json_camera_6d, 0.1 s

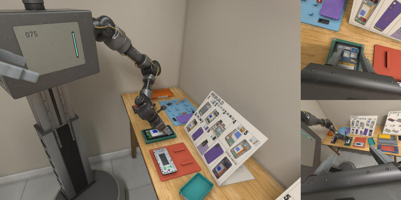R -276 -71 368, 59 22 78, 67 41 -62, 110. L 100 182 1031, 60 57 56, 31 48 -82, 55. Base. Camera 719, 2 -86 -51
{"right": {"position": [-0.276, -0.071, 0.368], "rotation": [0.455, -0.886, -0.093, 0.670, 0.410, -0.619], "gripper": 0.110}, "left": {"position": [0.100, 0.182, 1.031], "rotation": [0.739, -0.664, -0.112, 0.310, 0.483, -0.819], "gripper": 0.055}, "base": [0.000, 0.000, 0.000]}

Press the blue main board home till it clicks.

{"right": {"position": [-0.276, -0.071, 0.368], "rotation": [0.455, -0.886, -0.093, 0.670, 0.409, -0.619], "gripper": 0.110}, "left": {"position": [0.103, 0.179, 1.029], "rotation": [0.739, -0.664, -0.111, 0.311, 0.483, -0.819], "gripper": 0.055}, "base": [0.000, 0.000, 0.000]}
